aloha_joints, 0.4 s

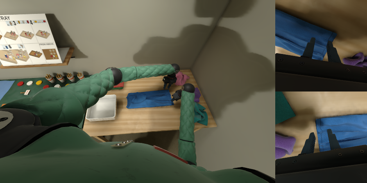R joints 3 2 -3 105 13 -102 -23, 647 -197 849, 8 18 -98, -49 86 12, 34. L joints 55 7 -81 65 65 -88 -97, 767 -117 852, -20 6 -98, 41 -90 -14, 33. Torso joints 932. Base. Camera 133 14 1678, 53 13 -84, 23 -97 0
[0.966, 0.118, -1.419, 1.126, 1.131, -1.530, -1.700, 0.30, 0.053, 0.041, -0.052, 1.827, 0.226, -1.772, -0.402, 0.31, 0.932, 0.000, 0.000, 0.000]

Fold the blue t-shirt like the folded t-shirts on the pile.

[0.967, 0.059, -1.426, 1.049, 1.132, -1.504, -1.809, 0.30, 0.031, 0.002, -0.027, 1.834, 0.175, -1.727, -0.301, 0.31, 0.932, 0.000, 0.000, 0.000]
